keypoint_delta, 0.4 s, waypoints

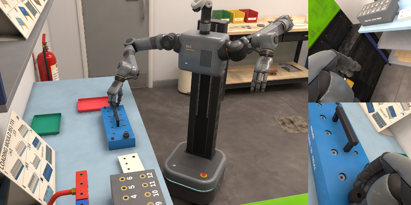R -218 850 1617, 0 100 0, -54 0 -84, 24, tips 16 27 123, 25 68 124, 6 67 124, -13 42 56. L 503 597 1351, 0 100 1, 40 -1 92, 96, tips 17 13 122, 29 -106 123, 6 -107 125, -18 -107 121. Base. Camera 928, 0 46 89, 100 -1 0

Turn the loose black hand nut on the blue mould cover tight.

R498500499505501467495501530t502512498i500496499m500495498r500500501 L500500499 B500500500
